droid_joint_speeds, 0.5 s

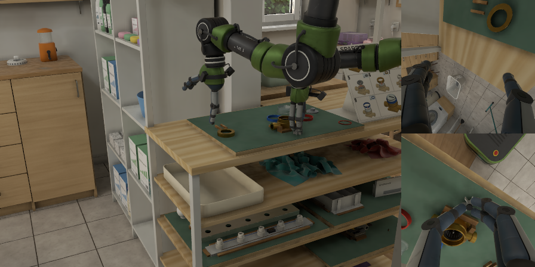R joints -44 16 67 -40 -85 -84, 470 57 902, 0 0 -100, -68 73 0, 8, tips 0 -12 145, 12 13 146, -12 12 147. L joints 21 3 102 -1 -110 -2, 515 386 1010, 53 19 -83, -78 -26 -56, 126, tips 0 75 145, 12 -74 147, -12 -74 147. Torso joints 814. Base. Camera -697 778 1360, 90 -29 -34, -32 -95 -3

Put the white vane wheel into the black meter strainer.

[0.00, -0.02, 0.10, 0.00, -0.06, -0.05, 1.00, 0.000, 0.000, 0.000, 0.000, 0.000, 0.000, 0.000, 0.000, 0.000, 0.00, 0.00, 0.00, 0.00, 0.00, 0.00, 0.00, 0.000, 0.000, 0.000, 0.000, 0.000, 0.000, 0.000, 0.000, 0.000, 0.000, 0.000, 0.000, 0.000]
